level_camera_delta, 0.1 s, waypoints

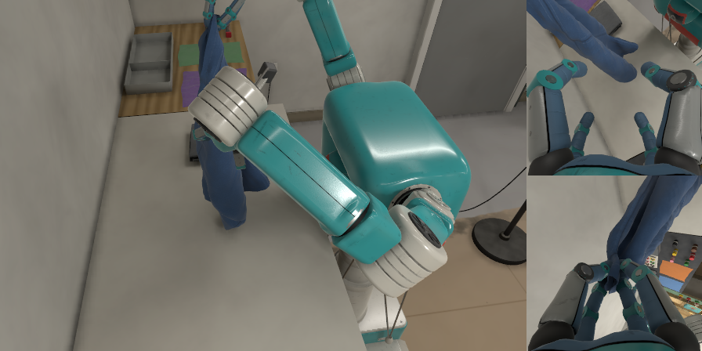R -98 321 773, -52 74 -43, 68 6 -73, 0, tips 0 -9 124, 8 0 125, 0 5 127, -11 0 124. L -47 404 531, -3 70 71, 98 -10 14, 82, tips 0 47 123, 48 0 123, 0 -48 123, -48 0 123. Base. Camera 946, 0 69 72, 100 0 0

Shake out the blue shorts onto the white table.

R498496502499500499499t500531476i457500457m500455455r540500462 L516527494513484490501t500500500i499500501m500500500 B500500500
